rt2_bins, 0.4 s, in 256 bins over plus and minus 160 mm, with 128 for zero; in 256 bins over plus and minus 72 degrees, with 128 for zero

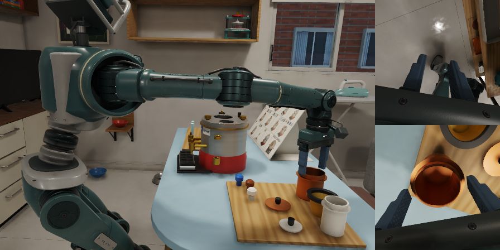R 547 -522 107, 0 0 -100, -100 7 0, 87. L 402 401 192, 0 0 -100, 35 -94 0, 34. Base. Camera -229 -949 428, 56 79 -24, 82 -58 2

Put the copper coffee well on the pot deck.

0 128 128 120 128 128 128 53 128 128 128 128 128 128 175 128 128 128
